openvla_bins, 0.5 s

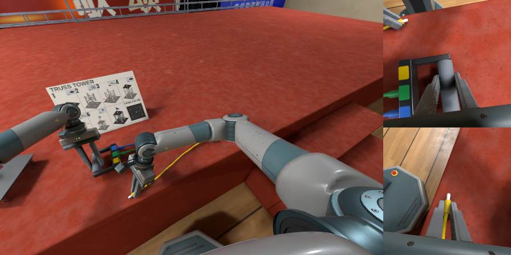R -237 272 602, -33 82 47, -64 -56 53, 14. L -442 174 662, 20 90 38, -89 33 -31, 33. Base. Camera 642, 0 -69 -72

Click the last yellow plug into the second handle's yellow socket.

113 77 148 129 139 140 0 128 128 128 128 128 128 1 128 128 128
